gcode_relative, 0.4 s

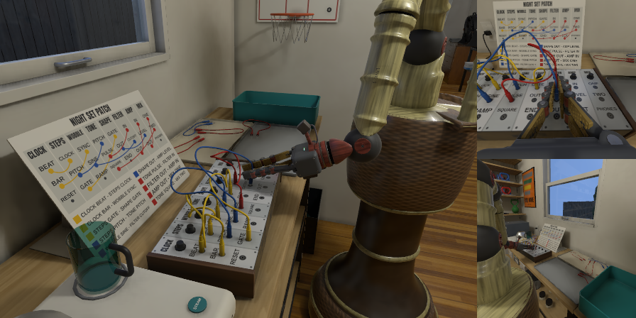R 599 280 938, 89 -28 -36, -30 -96 2, 7. Base. Camera 687 1012 1318, -7 -90 -42, -100 8 0

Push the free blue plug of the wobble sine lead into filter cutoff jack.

G91 G1 X0.9 Y0.5 Z-6.8 A0.0 B0.0 C0.0 S0.1
